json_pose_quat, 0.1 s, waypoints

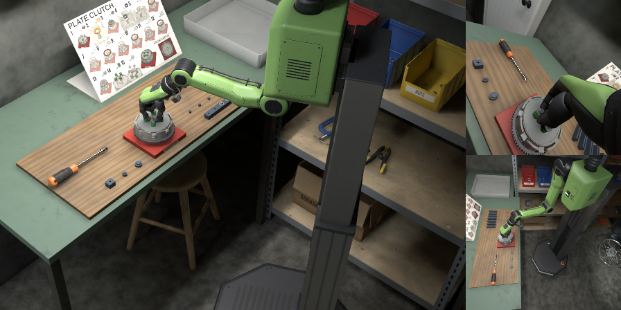R 511 -167 971, 0 -4 -100, 100 2 0, 5, tips 13 33 125, 16 61 125, 7 45 76, -10 41 68. Base. Camera -66 1321 2317, 15 -71 -69, -97 -24 4
{"arm": {"position": [0.511, -0.167, 0.971], "rotation": [0.014, 0.699, 0.715, -0.013], "gripper": 0.005, "thumb": [0.013, 0.033, 0.125], "index": [0.016, 0.061, 0.125], "middle": [0.007, 0.045, 0.076], "ring": [-0.010, 0.041, 0.068]}, "base": [0.000, 0.000, 0.000]}

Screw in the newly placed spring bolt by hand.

{"arm": {"position": [0.511, -0.166, 0.972], "gripper": 0.013, "thumb": [0.015, 0.028, 0.125], "index": [0.015, 0.067, 0.125]}}
